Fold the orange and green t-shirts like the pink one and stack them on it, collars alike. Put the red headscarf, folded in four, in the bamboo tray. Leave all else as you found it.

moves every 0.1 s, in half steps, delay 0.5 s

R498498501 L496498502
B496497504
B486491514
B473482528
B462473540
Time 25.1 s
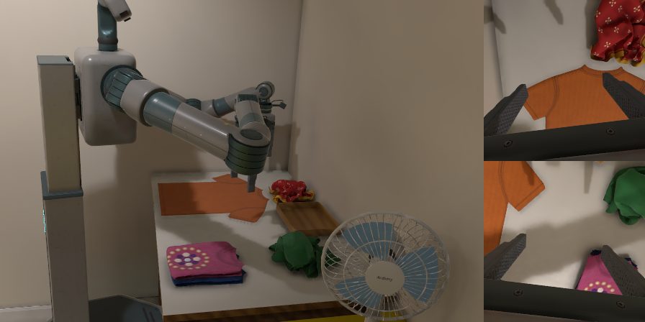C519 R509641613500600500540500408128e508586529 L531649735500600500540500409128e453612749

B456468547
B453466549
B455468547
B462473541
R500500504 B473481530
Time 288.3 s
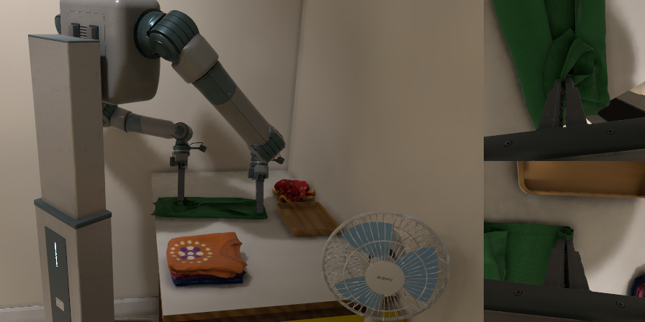C519 R528685651504592461509461408018e526600593 L452682666504592460509460409014e367608710

R497500499533500505500 L498496501528500503500
R500500500523500503500 L499488498523500503500
R498502501 L500476496516500501500
R497504503 L501462493512500501500
R498508505500500500497 L500454491510500502500
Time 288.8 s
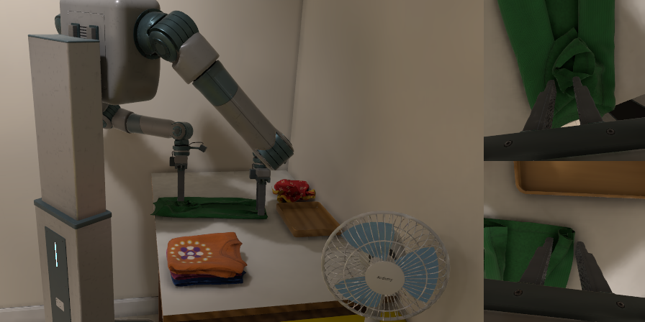C519 R529684650502599487510487401040e530599574 L452682666502598481509481402029e372610708

R497506508 L502456486509500500500
R496502511500500500497 L503464479509500500495
R496498515500500500497 L504480465
R495498522500500500497 L507494448504500500495
R495498528 L510506430
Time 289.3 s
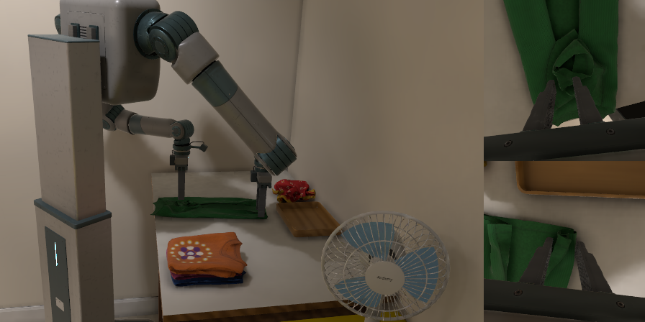C519 R529685650500600500510500400040e530599567 L452677666501600495510495401029e376610706

R494498531502500499497 L512512420501500502495e539520451
R497498532 L512514424
R495498533500500500497 L509518439
R495498533 L504530461
R494498531 L502542481
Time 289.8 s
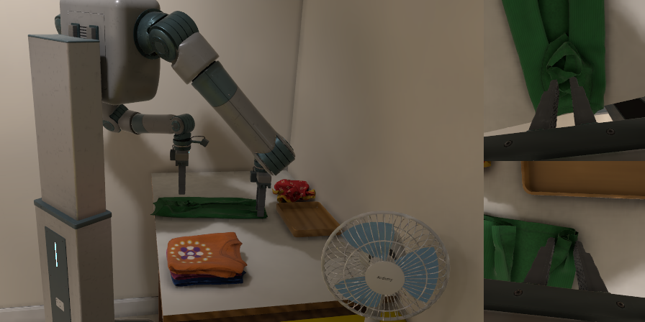C519 R528686653500600500510500400033e529600571 L454672658500600500510500400019e382613701

R494498529 L502546495499500498500
R496498524501500497497 L502542499
R496498520 L499528503
R497496512 L499514507
R496490506 L498502514
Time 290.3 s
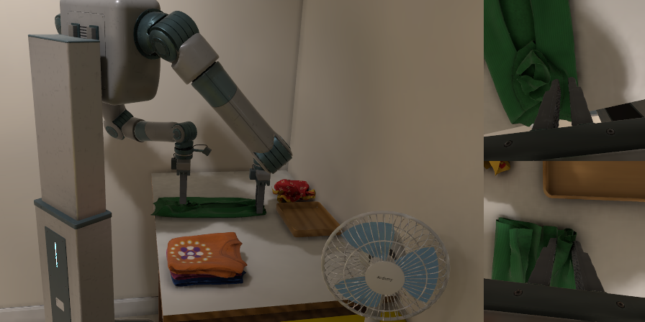C519 R528686660499600500510500400027e528601578 L457677645499600500510501400014e387616693

R495480502 L497500523
R494466501 L496498530
R491452500 L495500537
R490442498e519482498 L493498543
R488436499 L493500547
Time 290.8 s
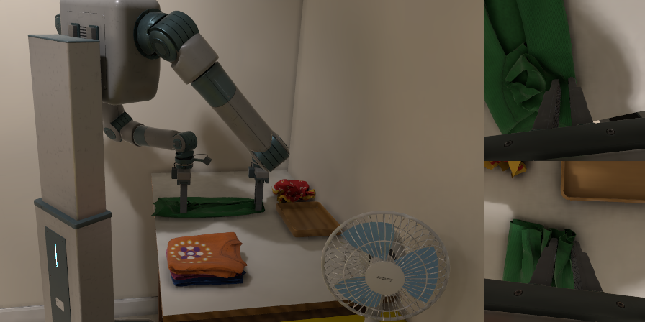C519 R527686665500600500510500400024e527601582 L457684646500600500510500400014e386617692

R488440499 L493498552
R490446498 L493500556
R492454497 L493498556
R495460494 L492500559
R494464492 L492498559
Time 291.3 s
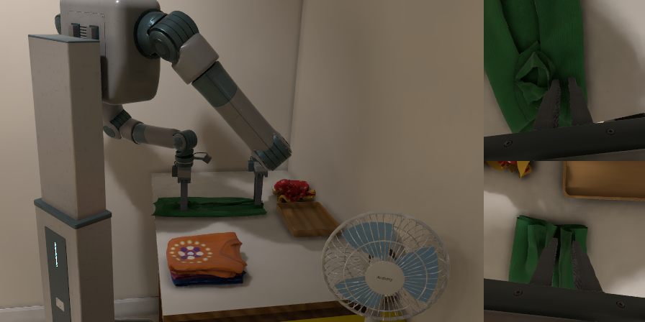C519 R526679665501600500510500400024e529600581 L457684652500600500510500400014e384615696

R496466486 L492498559
R497468484 L492498554
R498468477 L491500552e489480534
R499470474 L493500547
R500472471 L494496545500500500503
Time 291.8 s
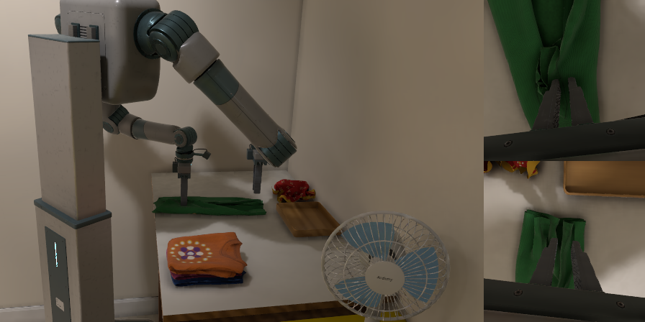C519 R525667664501600500510500400024e532596579 L455684665500600500510500400014e379612704

R502474466 L494488540500500500503
R501476464 L494476536
R502478462 L495458533
R503480459 L494444531
R504482456 L494432531
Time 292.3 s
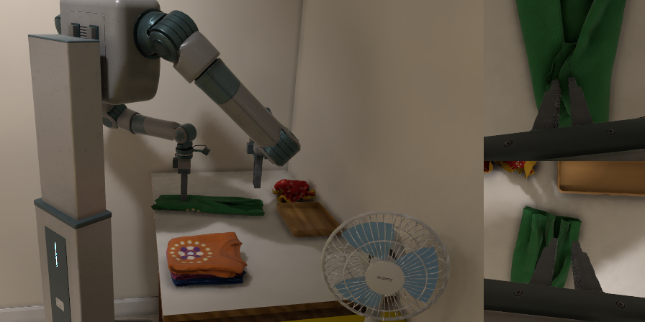C519 R525660660501600500510500400024e535594575 L454684677500600500510500400014e376608711

R505484458 L495430528500500500503
R504490470 L496450520
L497474508
hold
R497498499
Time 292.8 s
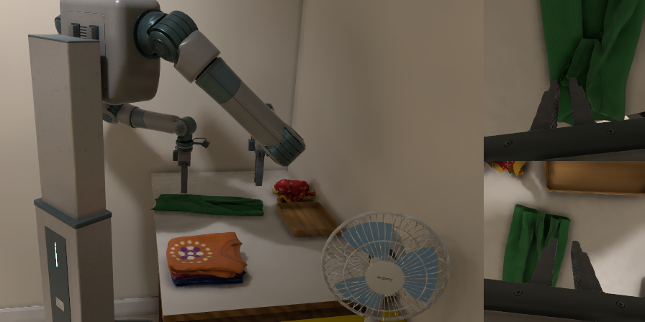C519 R526655652501600500510500400024e537592567 L453677685500600500510500400017e374603716

hold
L497500499500500500505
L498506495500502500500
L498514490500504500506
L496518486500506500500
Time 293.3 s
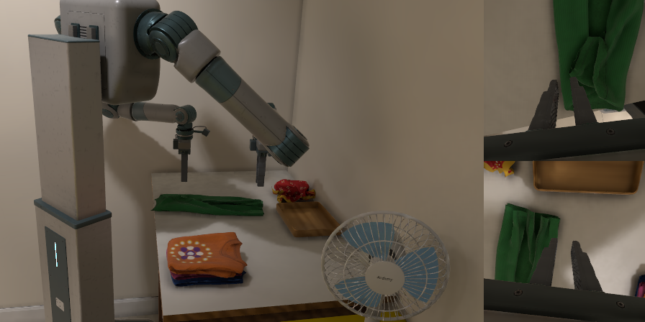C519 R527654648500600500510500400024e538590563 L453669688500600500510500400020e373601719

L496520486500506500506
L495520485500506500500
L495520485500506500506
L495520485500506500500
L496518486500506500500
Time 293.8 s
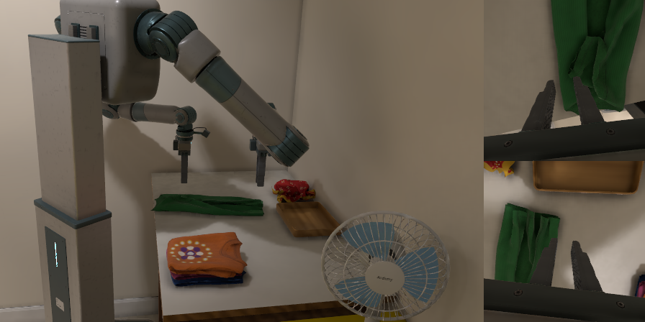C519 R526654648500600500510500400024e538590564 L453671687500600500508500400031e374601719

L498514490
hold
hold
hold
L499512498
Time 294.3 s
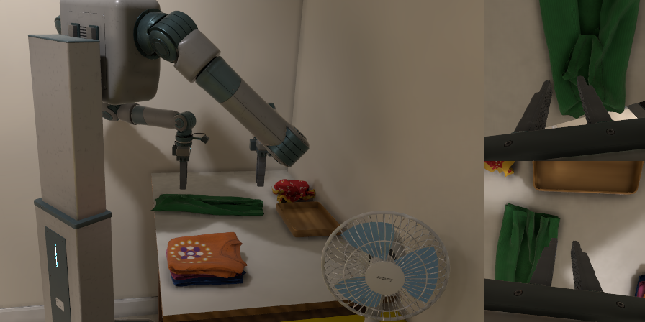C519 R526654648500600500510500400024e538590564 L452676684500600500503500400043e374603716

L500528496
L500538496
L502536495501502497497
L500528496
L500524496
L498516496500500500500
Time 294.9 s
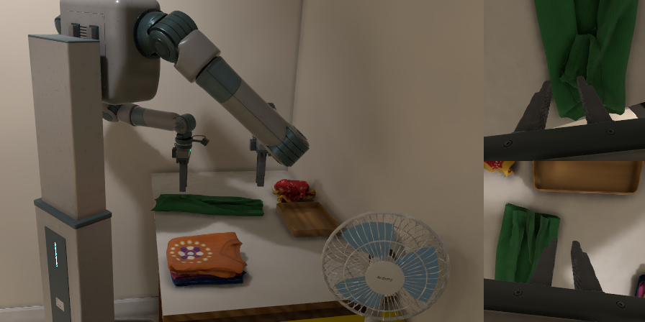C519 R526654648500600500510500400024e538590564 L452678683499600500502500400043e374604715

L499510498
L499504498500500500497
L500502500500500500496
hold
L498498501500500500497
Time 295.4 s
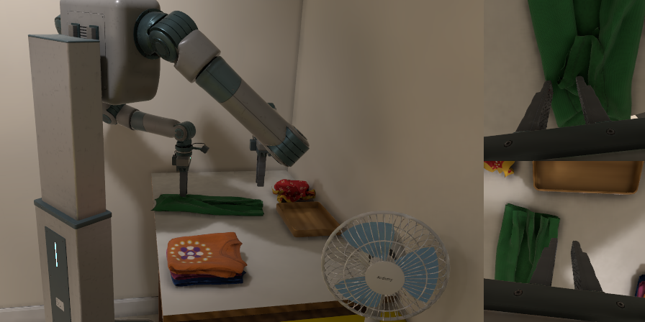C519 R526654648500600500510500400024e538590564 L453685682500600500502500400040e374606713

hold
L497498499
hold
L497498499500500500492
hold
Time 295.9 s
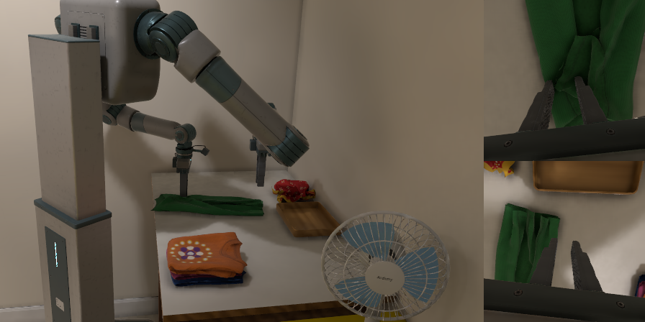C519 R527654648500600500510500400024e538590564 L453686682500600500502500400033e375607712

L498498501500500500503
hold
L498500501499500498491
hold
L497498499500500500503
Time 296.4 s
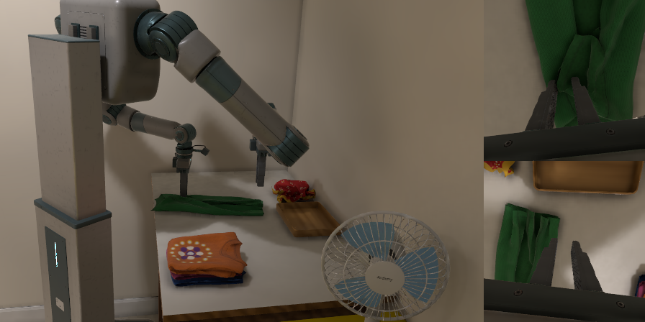C519 R527654648500600500510500400024e538590564 L453686682500600500502500400025e375606712

hold
L499498498502500499492
hold
hold
L498498501500500500503
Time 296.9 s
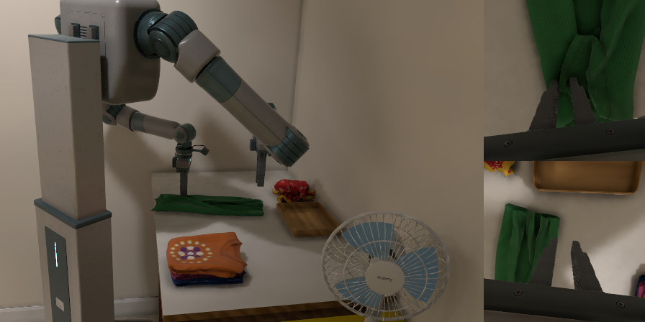C519 R526654648500600500510500400024e538590564 L453686682500600500502500400022e374606713

L498498501500500500496
hold
hold
hold
L497500499500500500497
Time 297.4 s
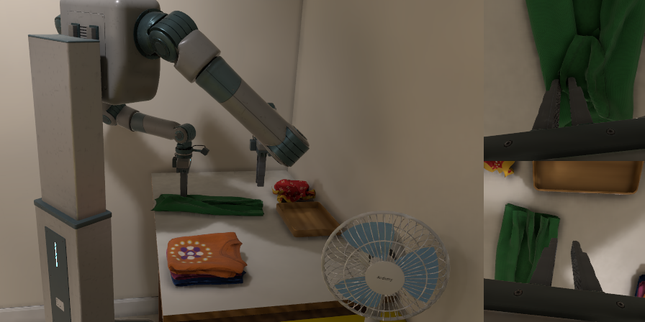C519 R526654648500600500510500400024e538590564 L453686682500600500502500400014e374607712

L497500499500500500497
L497500499500500500497
hold
L498498501
hold
hold
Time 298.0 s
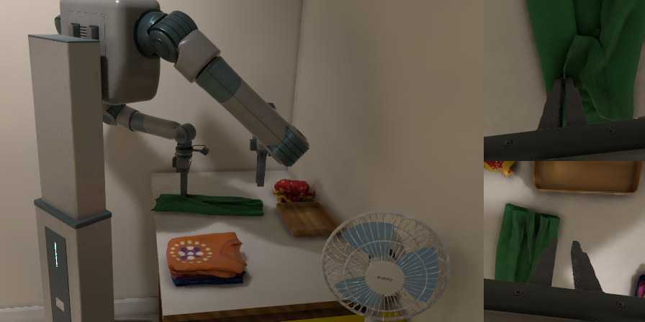C519 R527654648500600500510500400024e538590564 L453686682500600500502500400005e374607712

hold
L497498499
L497494499
L498490496
L498480495
L498472490
L496460486e507490510
L497452484
L498442481
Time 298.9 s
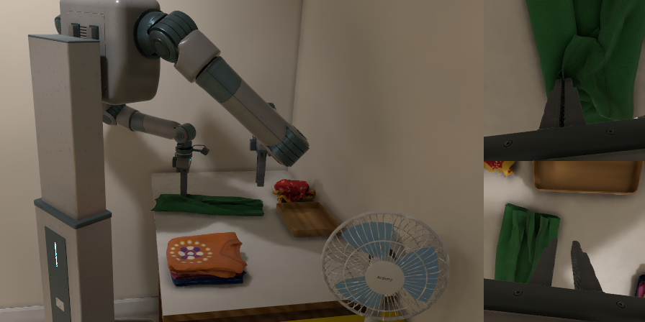C519 R527654648500600500510500400024e538590564 L453686682500600500502500400003e374606713

L497440479
L497456484
L497476493
hold
hold
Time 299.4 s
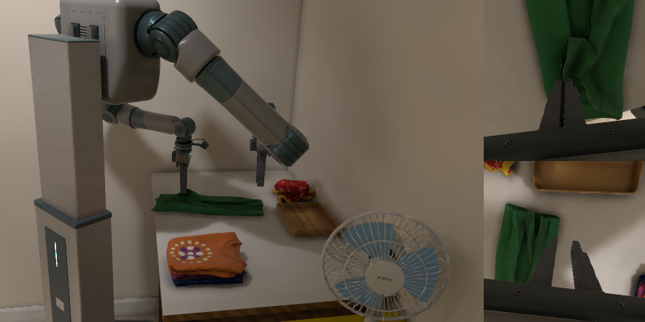C519 R527654648500600500510500400024e538590564 L453677679500600500502500400003e375605714

hold
hold
hold
L498496496
L498480486
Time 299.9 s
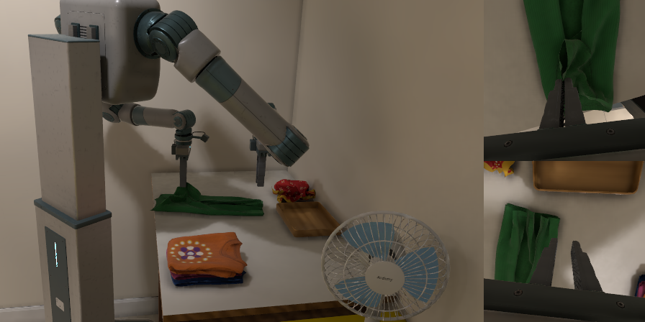C519 R526654648500600500510500400024e538590564 L453672678500600500502500400003e376604715

L498462470
L499450459
L498448452
L499452450
L497458446
L497464444e539498493
L497468440e549488502
L498470437e560476512
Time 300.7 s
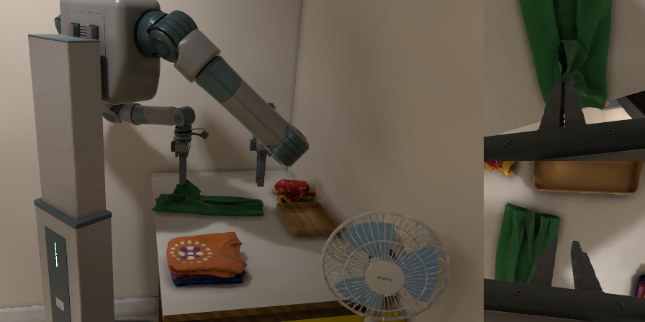C519 R526654648500600500510500400024e538590564 L453665673500600500502500400003e379605713

L499472430e568474509
L497478431e568474504
L497484431e565478499
L496492434e560480492
L497500435e559482489
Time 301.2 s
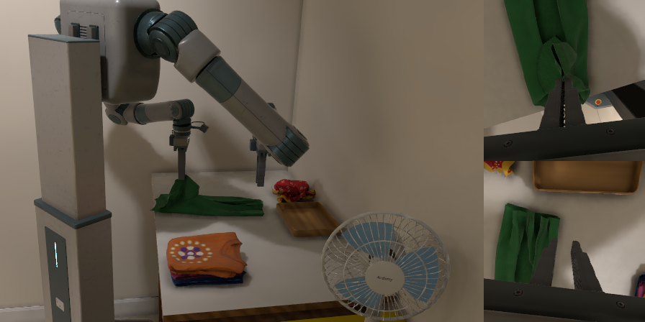C519 R527654648500600500510500400024e538590564 L453657661500600501502501400003e388604712

L498506437e554486484
L499512439e544498476
L499518439e532510464
L498524437e520520456
L499532439e514524454
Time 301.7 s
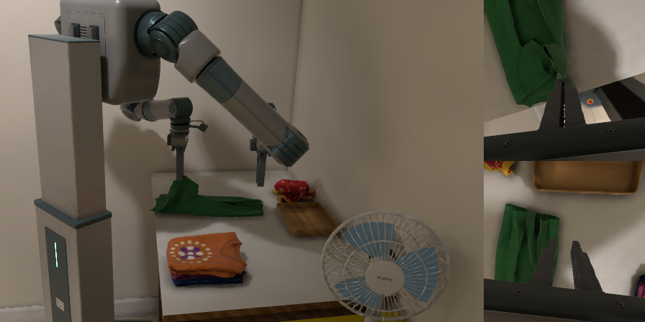C519 R527654648500600500510500400024e538590564 L453654646500600501502501400003e403600711

L498534444
L498526461
hold
hold
hold
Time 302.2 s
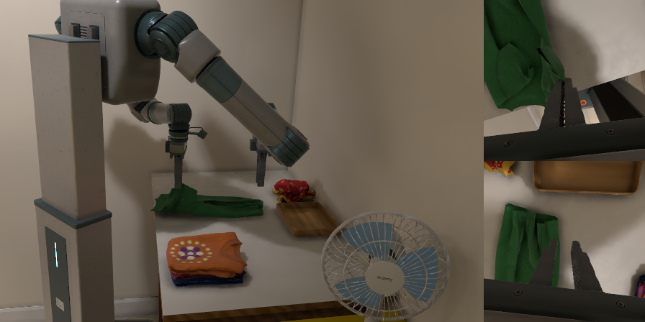C519 R527654648500600500510500400024e538590564 L453658632500600501502501400003e410602703

hold
L497498499
hold
L497490512497498499500
L497478537496500500500
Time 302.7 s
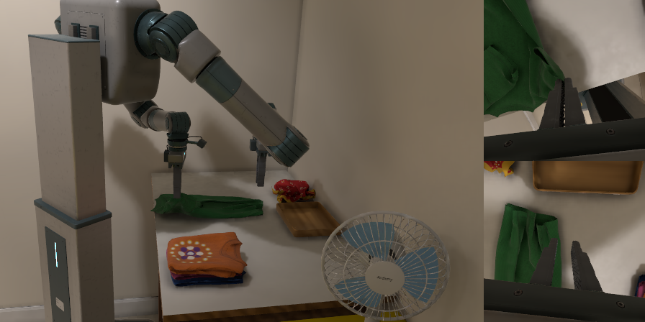C519 R527654648500600500510500400024e538590564 L453662626500600501502501400003e411604698

L496470559491500500500
L497468570491500500500
L496476572489500501500
L497482570491500500500
L497492570489500501500
L497500572487500500500
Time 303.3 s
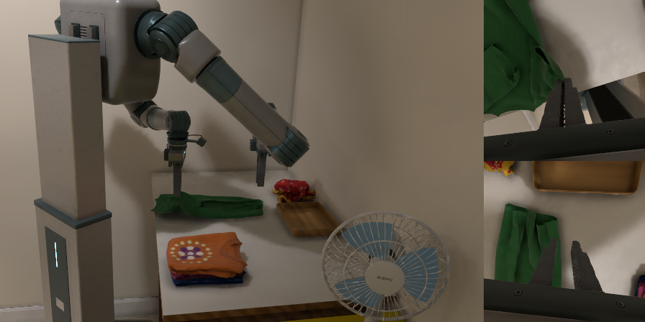C519 R527654647500600500510500400024e538590564 L453660630500600499502499400003e408602704

L497512576482500499500
L495522577481500498500
L496530574481498498500
L496534568481498498500
L498536563480500500500
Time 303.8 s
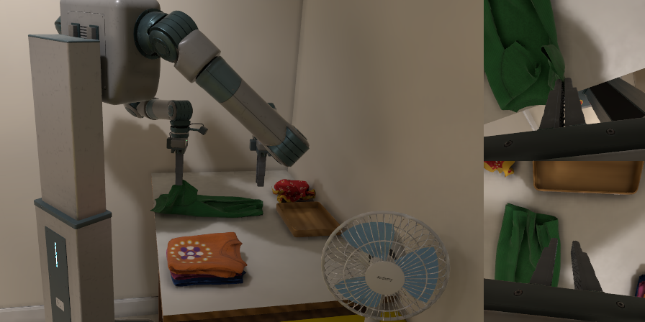C519 R527654648500600500510500400024e538590564 L453656645500600491502491400003e398596718

L497540556480500500500
L497542552482500499500
L497546547481500498500
L496546544481500498500
L498546538481500498500e480498505
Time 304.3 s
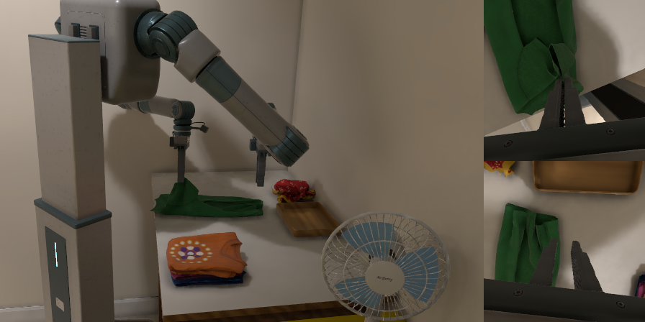C519 R526654648500600500510500400024e538590563 L452661661501597477502477403003e383591727

L497546532482498499500
L499544527485500500500
L497540521487500500500
L499536516487500500500
L498528510488500499500
